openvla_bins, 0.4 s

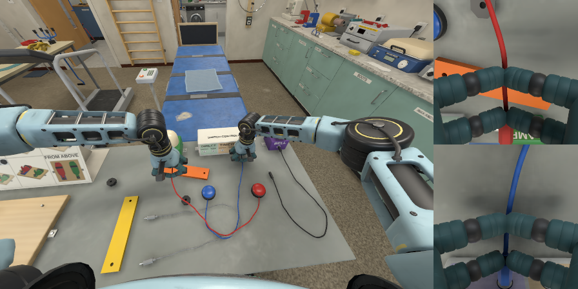R 118 70 684, -1 65 76, -99 9 -8, 0, tips 19 -5 108, 19 6 108, -19 8 109, -19 -9 108. L -158 102 519, 0 66 75, -99 8 -7, 0, tips 19 4 110, 19 -7 111, -19 -6 107, -19 7 107. Base. Camera 585, 0 -66 -75

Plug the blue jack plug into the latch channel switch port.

127 128 129 128 128 128 0 128 129 126 128 126 126 128 126 126 128 130 126 128 128 128 128 128 128 0 128 128 128 128 128 128 128 128 128 128 128 128 128 128 128
